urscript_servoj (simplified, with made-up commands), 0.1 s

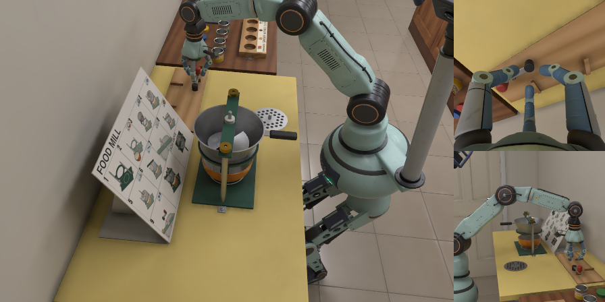R joints 39 33 66 7 72 -49, 460 -366 81, 0 -1 -100, 99 16 0, 40, tips 0 -28 147, 24 14 147, -24 14 147. Torso joints 161. Base. Camera 682 814 882, -21 -67 -71, -97 26 4
servoj([0.6775, 0.5730, 1.1544, 0.1202, 1.2631, -0.8630])
rq_move(184)
set_thumb([0.000, -0.028, 0.147])
set_index([0.024, 0.014, 0.147])
set_middle([-0.024, 0.014, 0.147])
set_torso([0.161])
set_base([0.000, 0.000, 0.0000])

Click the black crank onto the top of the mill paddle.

servoj([0.6738, 0.5929, 1.1812, 0.1214, 1.2162, -0.8645])
rq_move(183)
set_base([0.000, 0.000, -0.0001])
